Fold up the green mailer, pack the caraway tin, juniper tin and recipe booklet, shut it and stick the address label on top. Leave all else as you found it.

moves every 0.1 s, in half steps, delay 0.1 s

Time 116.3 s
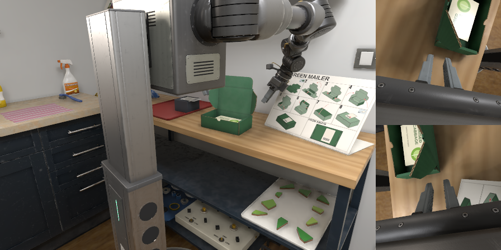C519 R591571536455586523559509580021e603486461 L526571583536586465441491419021e444484599

R468500497501512510505 L541498478489510497505
R458502506504510515500 L549498467485508490500
R461500517512506520509 L542500465483502484509
R457498525516504518500 L534500465484498482500
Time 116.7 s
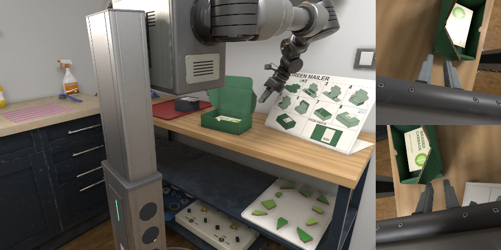C519 R586571536452583527563512577022e605488458 L532571580536583458438488423026e450484599

R456498527516504518500 L531498468486496481500
R458498529516502518500 L532498466486496481500
R461500530516502520500 L538500466484498482500
R459502532513502517500 L544500465487498483500
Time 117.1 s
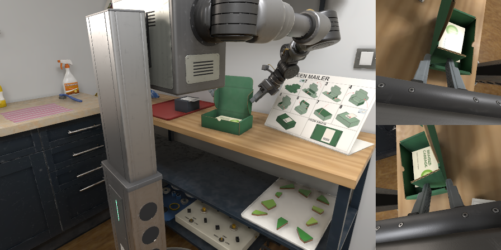C519 R578571541443574536563512577030e607495456 L538571573546573450437488423030e449490599

R458502535510502512479 L543500467490498488479
R471500531 L532500482494498493500
R482500524503500503470 L521502494497500497470
R500502515 L511502503
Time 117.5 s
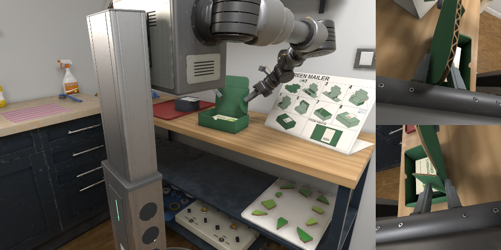C519 R571571547437566541563512577018e604501458 L546571568553565446437487423028e452495599

R502500506 L507502502
R501500504
R499500504502500499535 L504502499501498502530
R498500501 L501502498
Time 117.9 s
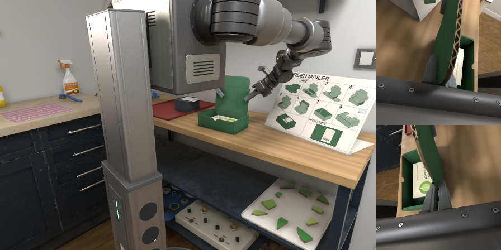C519 R571571549437566541563513577004e603501459 L547571568553564445436487424009e453495599

R495500497500502500540 L496500495502498501540
R492500486500502500540 L488498489502498501540
R488498479500500500540 L482498482502498499540
R491496482500500500540 L487498485500500500535
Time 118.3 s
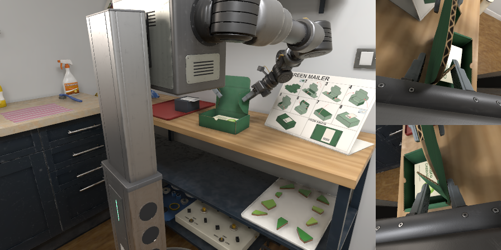C519 R570571548437565541563512577041e604501458 L547571567553565446437487423057e452495599

R495496491500500500536
hold
hold
L500500500
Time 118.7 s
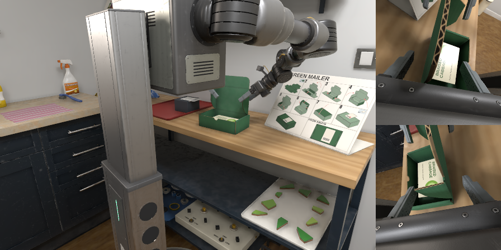C519 R569571546437566542563512577092e606501456 L545570566553565446437488423092e451495599

R500500500
hold
hold
hold
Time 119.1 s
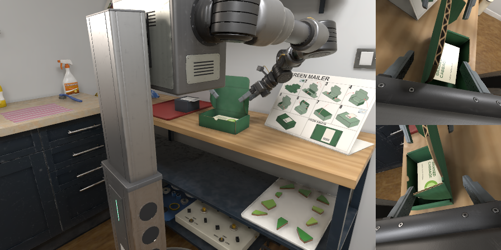C519 R569571546437565541563512577092e606501456 L545570565553565446437487423092e451495599

R500502500 L498502501
R498502501
hold
L500498500
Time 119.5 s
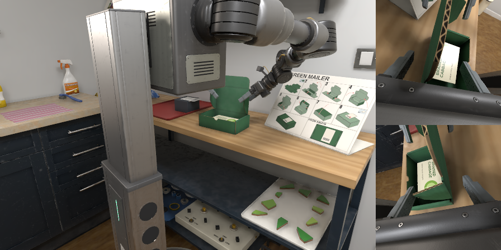C519 R569571546437565541563512577092e606501456 L545571566553565446437487423092e450495599

hold
hold
R512486490 L487484512
R524472481 L470464525
R539456470 L450442543
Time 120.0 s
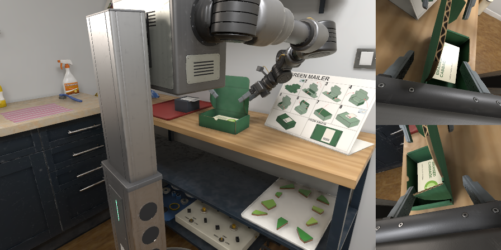C519 R569571546437565541563512577092e606501456 L544570566553565446437487423092e450494599

R543448463500500500496 L435434548500500500488
R546436464499500496500 L420444540499500498500e416464491
R538430473496500493489 L409470518501500496467
R524422489490498488500 L406508490500500494500
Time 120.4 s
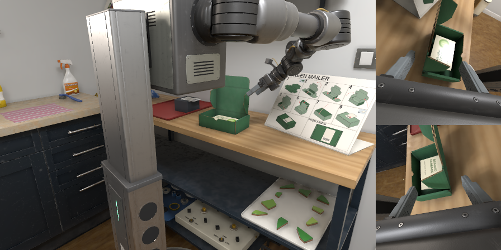C519 R578561539438566542563512577088e612494448 L532558575554565446437488423081e436488598

R511418503487498485489 L405538467502502491472
R498418515486498481500 L407556452502502491500
R491424526485498477494 L416562447502500491486
R476446540483496476500 L459568437502500491500
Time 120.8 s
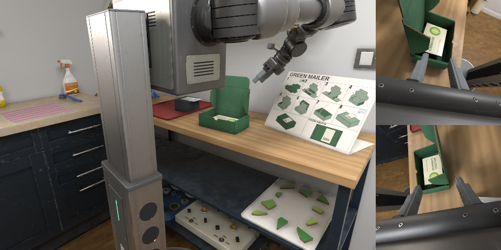C519 R581545539444575536564511576066e610478450 L514563570557562447436492423038e418490594

R465468552483496476500 L503574430502500491497
R460492557484498480500 L535572434502500491500
R464504556487498483500 L544566442500500492500e563538517
R469510544490498486500 L539552454500500494500
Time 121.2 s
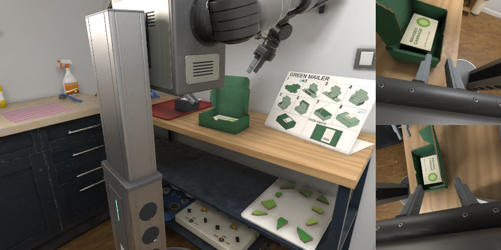C519 R575537548456586526564509576060e596466465 L511577557561559447436497423028e418496593

R477506529493498490497 L528536467501500496500
R487502514 L515518479
hold
R500500500
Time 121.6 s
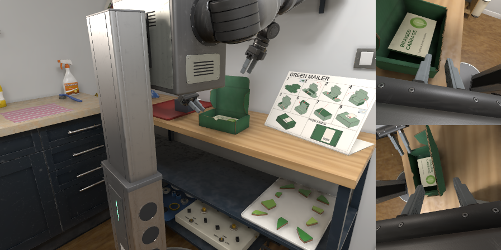C519 R570538555462590520564509577057e584465476 L517585550563557447436499423028e427502595

L502500499
hold
hold
hold
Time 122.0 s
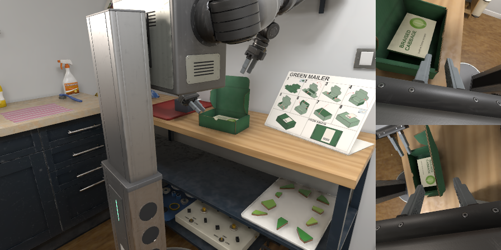C519 R570539555462590521564509577057e584465476 L517585550563557447436499423028e427502595

hold
hold
R490518503501502498500 L513514486
R481536505501502498477 L526528474500500500494
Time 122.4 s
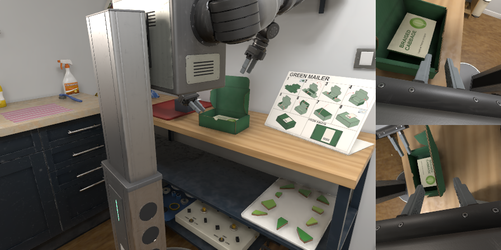C519 R570539555462590521564509577057e584465476 L517585550563557447436500423028e427502595

R477546507 L534536465
R483542507500500500460 L534532472502500499472
R491526505500500500460 L522520481
R496510501500500500468
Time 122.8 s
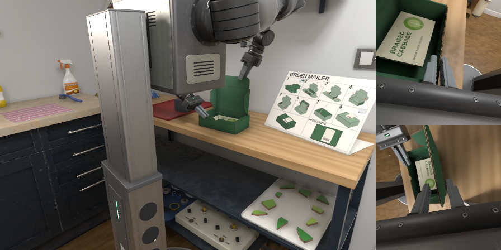C519 R566547556463590521564508576024e584470477 L523592544563557447436500423004e435508596

hold
hold
hold
R500500500503500497500
R496502495518500484500
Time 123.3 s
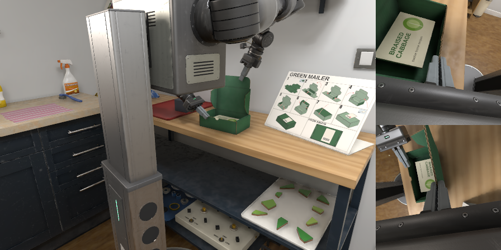C519 R566548556463590521564508576002e584471478 L524592544563557448436501423003e436509596

R490502488535500471500
R487504485549500459500
R490510486559500452500e555492445
R491516490569500443500e537502462
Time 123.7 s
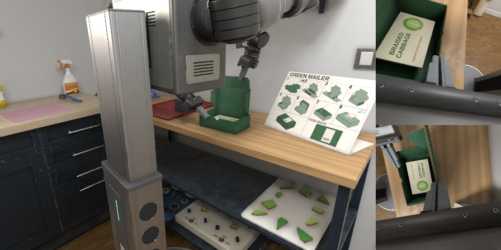C519 R565548555479589539563482575002e594468469 L524592544563557448436501423003e436509596

R495524495572500440500
R496528501569498443500
R501526504554500456500
R504524505541500468500e510574497
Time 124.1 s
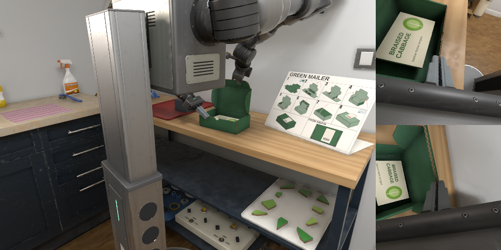C519 R563550553507568573548433557002e599473464 L524592543563557448436501423003e436509596

R504522507530500475500e506568500
R504522505528500475500e490552515
R503516503516502485500e486528516
R501506502496502501500e513524486
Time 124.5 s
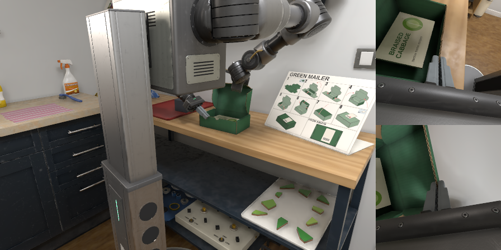C519 R564554554520538590527409532002e600485465 L524592544564557448436501423003e436509596

R498494501478500519510e535522461
R497488497465500531505e524488476
R494484493458500535500
R493480491456502535515
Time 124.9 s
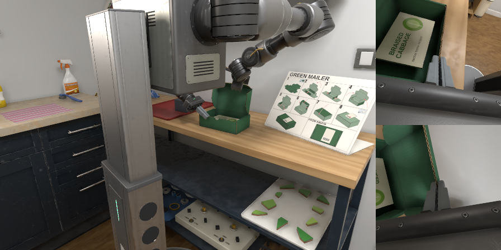C519 R563553554516548586535416541007e603487462 L524592543564557449437501423003e436509595

R495482489458502535500
R496480487465502531517
R499468473474500520500
R502450462483500513506
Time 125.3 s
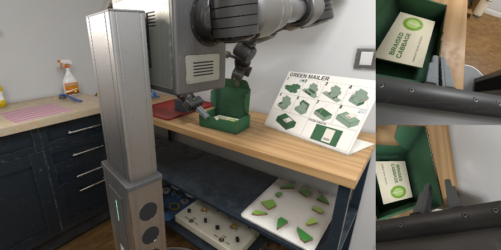C519 R562549552503572569552440561026e602477462 L524592543563557448436501423003e436509596

R509438464482500516500
R513438473475500522500
R513458488480500516500
R505482496
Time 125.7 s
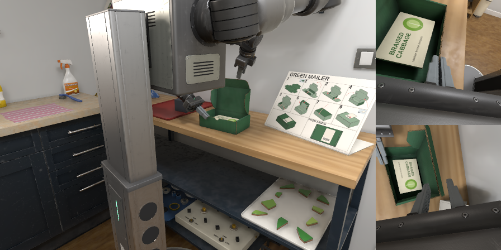C519 R563538545494581559558455568032e604467457 L524592543563557448436501423003e436509596

hold
hold
hold
R497488555499500502508
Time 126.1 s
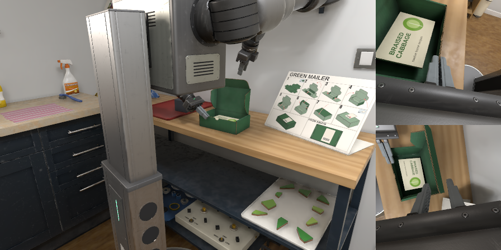C519 R564536545491583555559460570032e603465457 L524592543563557448436501423003e436509596

R497484605497500503518
R508502608490500509500
R523534574483500513514
R527554536480500516500
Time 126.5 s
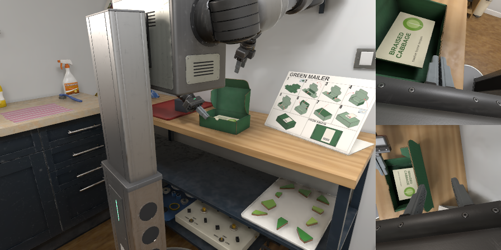C519 R565536561488585551561466572057e595466467 L524592543563557448436501423003e436509596

R516560512480500518514
R495552491478500519500
R481548476477500521503
R473548470478500519500
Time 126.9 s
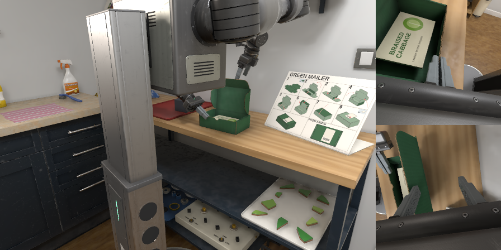C519 R566546563476590537564485576078e588473475 L524592543563557448436500423003e436509596

R472558468480500516490
R477560469488500510500
R477562471495500504468
R478558473
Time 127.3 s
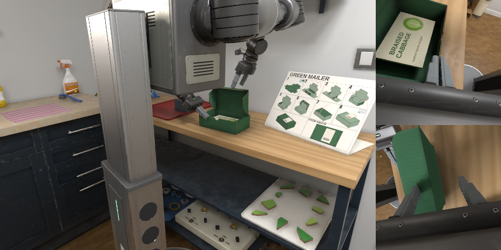C519 R561556557467590527564501576068e587479477 L524592543563557448436501423003e436509596

R478556473501500498464
R477550471
R478536473
R486524481500500500500
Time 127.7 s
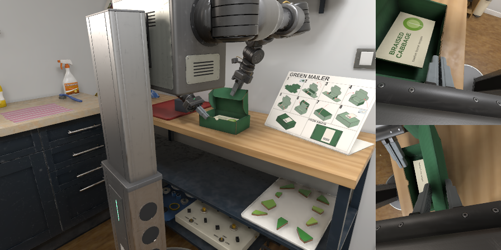C519 R556566551468591527564500576027e591486474 L524592543563557448436501423003e436509596

hold
R499508498498500501497
hold
hold
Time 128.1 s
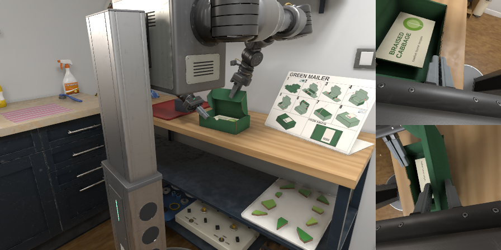C519 R555567550467590527565500576025e592488472 L524592543563557448436501423003e436509596

hold
R493512490508500491496 L502502501498500501512
R483522478520500482500 L500498506
R477530469532500472500 L485474515
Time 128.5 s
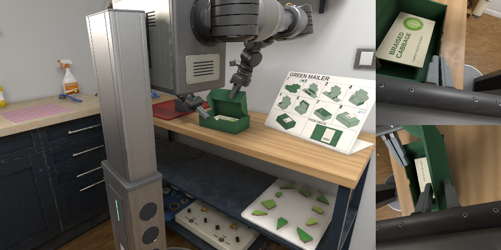C519 R554568549471591531564495576023e593488472 L524592543563557447436500423003e436509596

R477534469540500466500 L466448520500500500500
R477536471545500462500 L447442511
R475540472545500462500 L438452495
R479542477545500462500 L440462488
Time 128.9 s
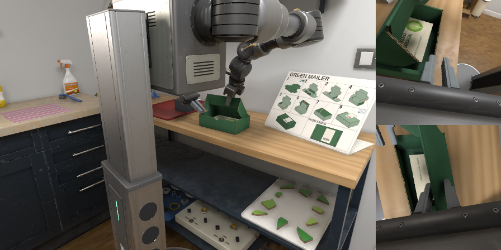C519 R550575543491583555559460570023e599493466 L516583546563557447436500423015e427503595

R482542482544500465496 L447466490
R488540487539500468490 L461472494
R493534490528500475500 L474478497
R495524491505500495504e499532490 L487488499
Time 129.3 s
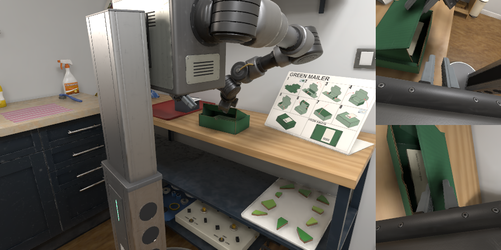C519 R546582540509564577546429554018e598506464 L506577544563557447436500423015e415498592

R498514494491500507500
L500500500
hold
hold
